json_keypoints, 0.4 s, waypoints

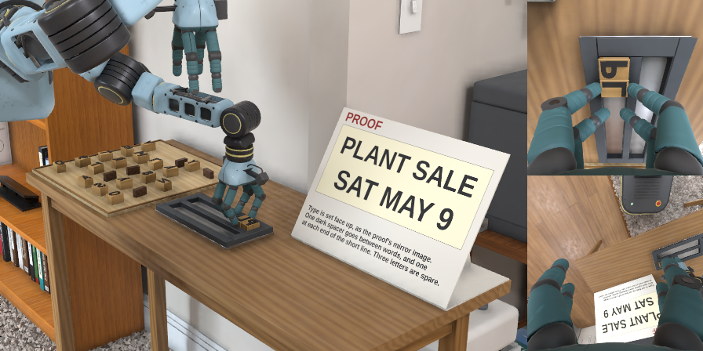R 343 -280 425, 0 0 -100, 0 100 0, 112, tips 19 -66 131, 19 66 131, -19 66 131, -19 -66 131. L 497 30 37, -2 7 -100, -93 -37 0, 29, tips 18 22 131, 19 -24 131, -19 -14 129, -19 14 129. Base. Camera 47 -1586 736, 28 90 -34, 95 -30 0
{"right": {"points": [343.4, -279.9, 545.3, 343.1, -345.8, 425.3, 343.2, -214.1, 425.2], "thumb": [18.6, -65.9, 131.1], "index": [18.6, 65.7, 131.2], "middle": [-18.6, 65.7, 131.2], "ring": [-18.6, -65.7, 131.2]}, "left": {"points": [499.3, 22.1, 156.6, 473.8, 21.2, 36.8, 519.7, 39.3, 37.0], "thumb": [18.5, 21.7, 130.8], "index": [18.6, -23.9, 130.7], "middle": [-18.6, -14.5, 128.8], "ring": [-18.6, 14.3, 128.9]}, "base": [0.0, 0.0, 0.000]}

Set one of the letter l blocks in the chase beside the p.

{"right": {"thumb": [18.6, -65.8, 131.2]}, "left": {"points": [498.6, 25.3, 156.2, 471.9, 20.3, 36.2, 522.7, 40.3, 36.4], "thumb": [18.4, 25.2, 131.0], "index": [18.6, -27.2, 130.9], "middle": [-18.6, -19.9, 130.0], "ring": [-18.6, 19.6, 130.0]}}
